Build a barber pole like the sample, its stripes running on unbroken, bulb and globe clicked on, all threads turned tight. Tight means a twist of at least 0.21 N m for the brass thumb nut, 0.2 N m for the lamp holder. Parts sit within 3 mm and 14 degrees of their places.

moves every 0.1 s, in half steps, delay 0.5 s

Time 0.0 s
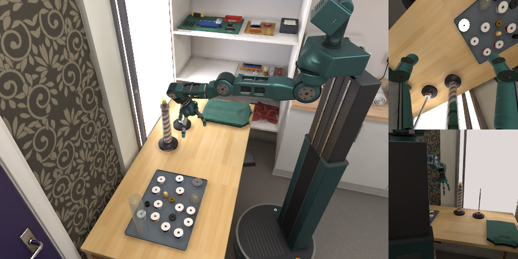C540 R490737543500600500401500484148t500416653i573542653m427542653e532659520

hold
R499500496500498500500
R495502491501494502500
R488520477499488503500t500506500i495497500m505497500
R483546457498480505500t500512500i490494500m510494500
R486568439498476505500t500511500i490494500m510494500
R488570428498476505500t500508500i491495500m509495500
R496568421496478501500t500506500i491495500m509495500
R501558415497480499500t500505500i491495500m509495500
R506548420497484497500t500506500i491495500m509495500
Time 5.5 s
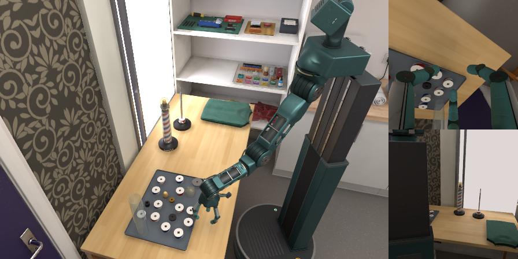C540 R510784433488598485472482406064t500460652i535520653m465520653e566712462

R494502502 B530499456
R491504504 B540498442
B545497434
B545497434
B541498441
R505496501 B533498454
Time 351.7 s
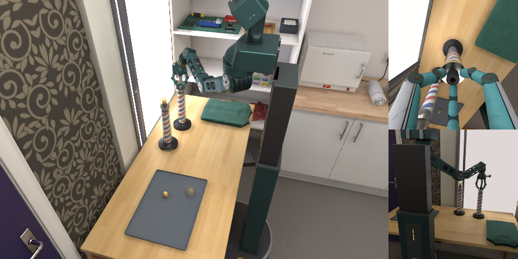C540 R474733643500600500595500469032t500475652i521512652m479512652e515694577

Rt500504500i497498500m504498500
R500500500500506498500t500503498i496498498m503498498
R500500500500532498500t500506497i492495496m507496496
R500500500500560500500t500508496i490494495m509495495
R502500500500578500500
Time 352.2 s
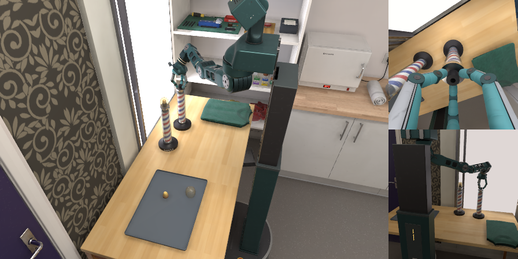C540 R474733643499600500595501531027t500478652i519511652m481511652e514676587

R502500500500594500500
R502498498500606500500i492495496
R500498498500612500500
R500498500500602500500t500506498i493496497m507496497
R500498500502562500500t500502499i498499499m502499499
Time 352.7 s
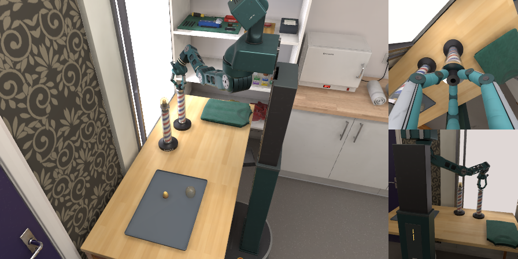C540 R474733643500600500600500502022t500480652i516509652m484509651e515683584

R500498498502514500500t500499500i501500500m499500500
R502500498500454498500t500498500i501501500m499501500
R502500500500408498500t500498500i501501500m498501500
R502500502500388500500t500498500i501501500
R500498502498390502500
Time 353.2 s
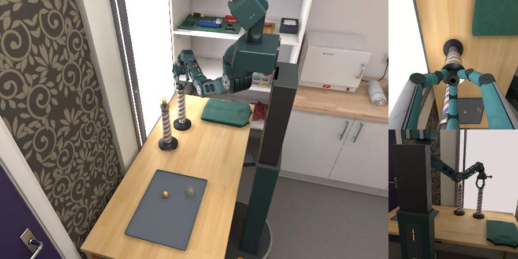C540 R474733643500600500563500423022t500480652i516509652m483510651e513697574

R500498500498404502500i503502500m498501500
R498500500500416502500
R500500500500430500500t500503501i498499501m502499501
R500498500500460500500t500504501
Rt500505500i496498500m503498500
